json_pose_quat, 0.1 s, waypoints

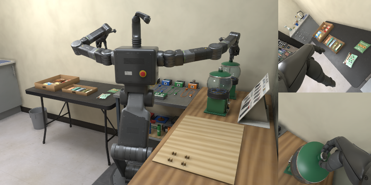R 478 -702 335, 0 0 -100, 96 -26 0, 24, tips 14 25 124, 24 65 125, 7 65 125, -10 40 66, -21 39 59. L 428 428 404, 0 0 -100, -54 -84 0, 96, tips 15 12 123, 24 -104 125, 6 -106 125, -10 -40 66, -21 -39 60. Base. Camera -1524 -365 718, 92 21 -33, 22 -98 -2
{"right": {"position": [0.478, -0.702, 0.335], "rotation": [0.000, 0.795, 0.606, -0.002], "gripper": 0.024, "thumb": [0.014, 0.025, 0.124], "index": [0.024, 0.065, 0.125], "middle": [0.007, 0.065, 0.125], "ring": [-0.010, 0.040, 0.066], "little": [-0.021, 0.039, 0.059]}, "left": {"position": [0.428, 0.428, 0.404], "rotation": [0.002, -0.959, 0.282, 0.000], "gripper": 0.096, "thumb": [0.015, 0.012, 0.123], "index": [0.024, -0.104, 0.125], "middle": [0.006, -0.106, 0.125], "ring": [-0.010, -0.040, 0.066], "little": [-0.021, -0.039, 0.060]}, "base": [0.000, 0.000, 0.000]}

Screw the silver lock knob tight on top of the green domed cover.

{"right": {"position": [0.477, -0.701, 0.336], "rotation": [0.000, 0.894, 0.447, -0.002], "gripper": 0.007, "thumb": [0.018, 0.051, 0.116], "index": [0.022, 0.055, 0.122], "middle": [0.006, 0.055, 0.121], "ring": [-0.010, 0.040, 0.063], "little": [-0.020, 0.039, 0.057]}, "left": {"index": [0.024, -0.105, 0.124], "ring": [-0.010, -0.041, 0.065]}}
